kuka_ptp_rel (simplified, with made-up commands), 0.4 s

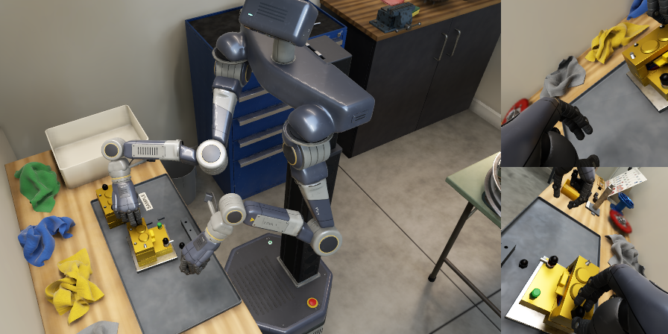R joints -43 61 82 76 -24 -101 -104, 517 -70 120, 0 -1 -100, 22 98 -1, 13, tips 15 32 125, 24 60 126, 7 60 126, -10 40 66, -21 39 60. L joints 90 19 -103 122 7 -81 21, 416 189 123, 0 0 -100, -100 0 0, 28, tips 15 -25 124, 23 -68 126, 6 -68 126, -10 -40 66, -22 -39 60. Torso joints 645. Base. Camera 638 915 1272, -34 -62 -71, -88 48 0

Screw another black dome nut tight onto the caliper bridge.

R: PTP_REL {A1 -16.08, A2 1.63, A3 10.98, A4 15.53, A5 -2.78, A6 22.76, A7 27.73}
R: GRIP(0.0)
R: SET_thumb({thumb_x 1.6, thumb_y 9.3, thumb_z -3.1})
R: SET_index({index_x -1.1, index_y -6.4, index_z -1.9})
R: SET_middle({middle_x -1.0, middle_y -6.6, middle_z -2.4})
R: SET_ring({ring_x 0.0, ring_y -0.1, ring_z -3.2})
R: SET_little({little_x 0.8, little_y 0.6, little_z -4.0})
L: PTP_REL {A1 0.17, A2 0.04, A3 -0.22, A4 0.01, A5 -0.02, A6 0.06, A7 0.06}
L: GRIP(28.2)
